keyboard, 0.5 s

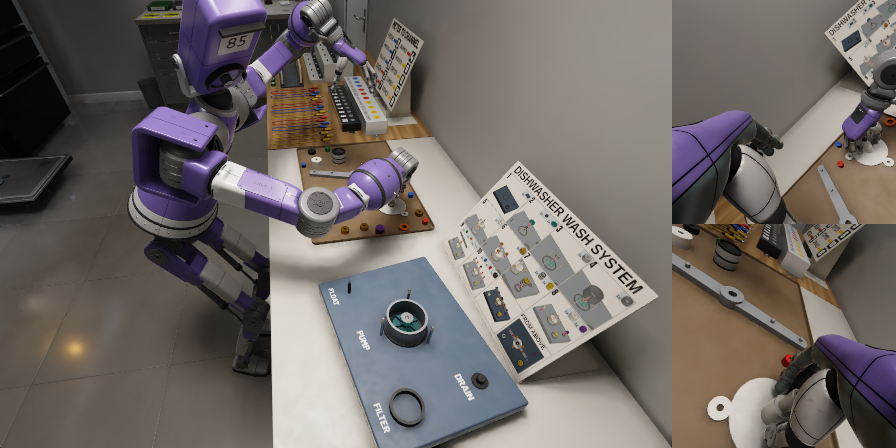R 179 692 902, 0 100 0, 21 0 98, 35, tips 15 22 124, 24 71 125, 6 72 125, -10 40 66. L 48 397 1066, 0 100 0, -100 0 9, 96, tips 15 12 123, 21 -106 124, 4 -106 125, -13 -107 122. Base. Camera 730, 0 66 75, 100 1 0

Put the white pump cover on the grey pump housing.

R> x16 thumb 0 5 0 index 0 -7 0 middle 0 -7 0
